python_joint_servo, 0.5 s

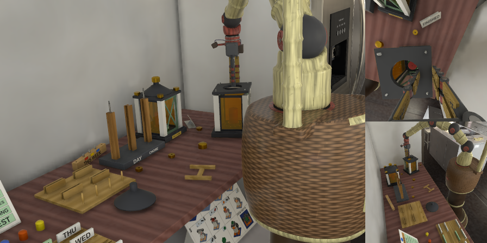R joints 44 48 20 56 0 55 112, 583 -524 219, 0 0 -100, 42 -91 0, 34. Torso joints 425. Base. Camera -476 1175 697, 60 -74 -31, -79 -61 -7
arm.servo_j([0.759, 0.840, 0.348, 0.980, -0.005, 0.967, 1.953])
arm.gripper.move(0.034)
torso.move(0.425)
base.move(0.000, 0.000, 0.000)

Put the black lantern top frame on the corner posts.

arm.servo_j([0.759, 0.848, 0.346, 0.974, 0.000, 0.969, 1.946])
arm.gripper.move(0.021)
